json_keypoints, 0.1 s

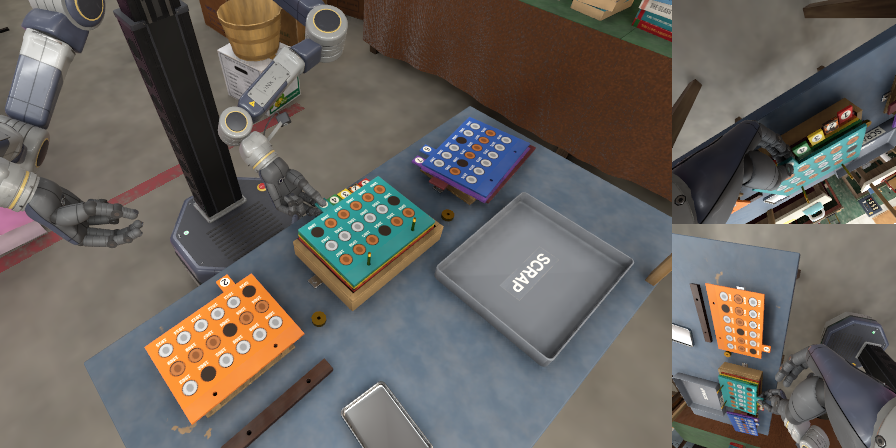R 536 -353 213, 49 85 -20, -10 -18 -98, 19, tips 15 30 124, 24 64 125, 6 64 125, -10 40 66, -22 40 59. L 610 -30 70, 98 18 2, -2 -3 100, 0, tips 15 -42 124, 24 -55 125, 7 -55 124, -10 -40 63, -21 -39 56. Base. Camera 1068 -374 727, -48 40 -79, 66 75 -2
{"right": {"points": [477.6, -454.9, 237.4, 537.8, -349.4, 232.2, 533.8, -356.3, 194.0], "thumb": [15.0, 29.6, 123.9], "index": [23.9, 63.7, 125.4], "middle": [6.2, 63.6, 125.4], "ring": [-9.8, 40.1, 66.1], "little": [-21.8, 39.6, 59.0]}, "left": {"points": [491.6, -51.2, 67.7, 609.6, -30.4, 80.1, 609.9, -29.9, 60.1], "thumb": [15.2, -41.5, 123.9], "index": [24.0, -54.9, 124.9], "middle": [6.7, -54.8, 124.4], "ring": [-9.8, -40.1, 63.0], "little": [-21.1, -39.5, 56.4]}, "base": [0.0, 0.0, 0.000]}

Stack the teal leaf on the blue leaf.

{"right": {"points": [477.7, -454.7, 237.6, 537.8, -349.2, 232.2, 533.9, -356.1, 193.9], "thumb": [15.2, 29.5, 123.9], "index": [24.2, 64.5, 125.5], "middle": [6.5, 63.8, 124.5], "ring": [-9.8, 40.0, 66.1], "little": [-21.6, 39.6, 59.1]}, "left": {"points": [492.3, -51.9, 55.3, 607.7, -31.8, 83.4, 610.6, -30.7, 63.6], "thumb": [22.4, -84.7, 93.9], "index": [17.9, -31.0, 111.8], "middle": [4.4, -32.2, 110.3], "ring": [-9.8, -40.2, 60.7], "little": [-20.1, -40.5, 54.4]}}
